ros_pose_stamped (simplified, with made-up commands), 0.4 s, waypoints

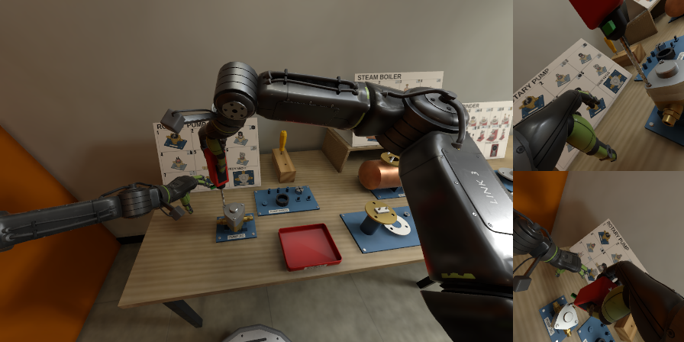R 475 45 287, 0 0 -100, 87 50 0, 36, tips 16 21 124, 22 71 126, 4 72 125, -13 64 121, -28 87 110. L 542 140 89, 29 -19 -94, -79 51 -35, 92, tips 15 7 124, 24 -101 125, 7 -101 125, -10 -40 66, -22 -39 59. Base. Head -8 40. Camera 108 -10 562, 75 -11 -65, -14 -99 0
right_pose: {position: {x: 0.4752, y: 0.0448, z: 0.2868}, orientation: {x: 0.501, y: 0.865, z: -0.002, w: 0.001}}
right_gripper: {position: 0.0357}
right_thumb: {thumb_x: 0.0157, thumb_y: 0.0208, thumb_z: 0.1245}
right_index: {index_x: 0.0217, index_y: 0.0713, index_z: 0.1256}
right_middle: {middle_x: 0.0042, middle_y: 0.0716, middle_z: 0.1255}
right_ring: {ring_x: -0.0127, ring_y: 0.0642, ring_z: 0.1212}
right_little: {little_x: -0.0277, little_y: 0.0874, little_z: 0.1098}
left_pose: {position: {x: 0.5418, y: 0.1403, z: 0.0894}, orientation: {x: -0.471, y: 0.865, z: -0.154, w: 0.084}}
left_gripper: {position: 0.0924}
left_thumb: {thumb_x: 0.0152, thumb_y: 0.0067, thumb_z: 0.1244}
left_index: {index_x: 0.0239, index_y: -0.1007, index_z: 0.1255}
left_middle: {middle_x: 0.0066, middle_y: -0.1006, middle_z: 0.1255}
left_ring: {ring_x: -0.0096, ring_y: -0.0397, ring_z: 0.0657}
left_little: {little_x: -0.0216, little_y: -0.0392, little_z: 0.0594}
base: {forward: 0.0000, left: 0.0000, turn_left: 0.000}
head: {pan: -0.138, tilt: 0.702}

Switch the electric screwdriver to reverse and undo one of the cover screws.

right_pose: {position: {x: 0.4738, y: 0.0446, z: 0.2723}, orientation: {x: 0.501, y: 0.866, z: -0.002, w: 0.001}}
right_gripper: {position: 0.0211}
right_thumb: {thumb_x: 0.0184, thumb_y: 0.0587, thumb_z: 0.1106}
right_index: {index_x: 0.0203, index_y: 0.0474, index_z: 0.1182}
right_middle: {middle_x: 0.0039, middle_y: 0.0579, middle_z: 0.1214}
right_ring: {ring_x: -0.0126, ring_y: 0.0644, ring_z: 0.1213}
right_little: {little_x: -0.0274, little_y: 0.0890, little_z: 0.1089}
left_pose: {position: {x: 0.5419, y: 0.1406, z: 0.0895}, orientation: {x: -0.471, y: 0.865, z: -0.154, w: 0.084}}
left_gripper: {position: 0.0921}
left_middle: {middle_x: 0.0066, middle_y: -0.1007, middle_z: 0.1255}
left_little: {little_x: -0.0215, little_y: -0.0395, little_z: 0.0587}
base: {forward: 0.0004, left: 0.0001, turn_left: 0.000}
